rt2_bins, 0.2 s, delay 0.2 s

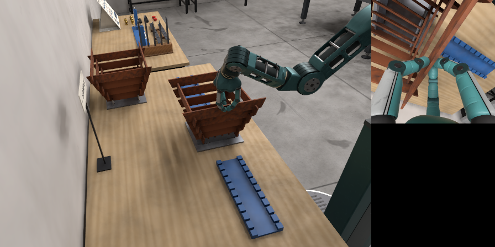R 209 473 239, 1 -1 -100, -100 1 -1, 6, tips 0 -17 152, 7 4 153, -8 4 152. Base. Camera -595 817 851, 77 -17 -62, -26 -97 -5

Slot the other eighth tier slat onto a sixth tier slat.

0 128 128 128 128 128 128 211 128 126 128 131 131 128 125 129 128 128 128 128
